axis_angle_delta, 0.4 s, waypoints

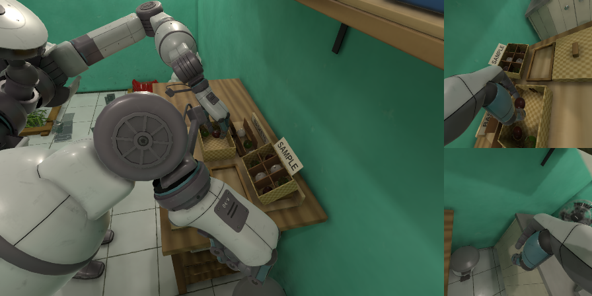R 755 -525 274, 0 0 -100, 86 -50 0, 4, tips 21 40 153, 24 76 154, 9 54 93. L 749 19 99, 10 14 -98, -79 61 1, 17, tips 22 -32 153, 23 -85 155, 9 -55 83. Base. Camera 707 -678 649, 7 74 -67, 100 -5 6

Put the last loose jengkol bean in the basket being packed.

right position: 0.0 0.0 0.0; thumb: 0.0 0.0 0.0; index: 0.0 0.0 0.0; middle: 0.0 0.0 0.0
left position: 0.1 -0.3 -4.0; rotation: 0.05 -0.23 0.97 2.0; gripper: 0.2; thumb: 0.0 -0.5 -0.1; index: 0.1 0.5 -0.1; middle: 0.0 0.0 0.0
base: 0.0 0.0 0.0
